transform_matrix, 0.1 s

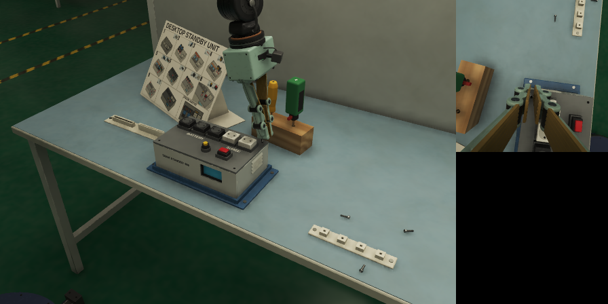R 685 -609 147, 0 -22 -98, -100 0 0, 8. Base. Camera -196 -1096 759, 68 47 -56, 56 -83 -2
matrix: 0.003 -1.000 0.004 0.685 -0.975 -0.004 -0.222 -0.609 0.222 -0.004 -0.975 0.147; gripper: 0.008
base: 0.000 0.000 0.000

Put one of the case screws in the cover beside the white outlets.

matrix: 0.003 -1.000 0.004 0.685 -0.975 -0.004 -0.222 -0.609 0.222 -0.003 -0.975 0.144; gripper: 0.005
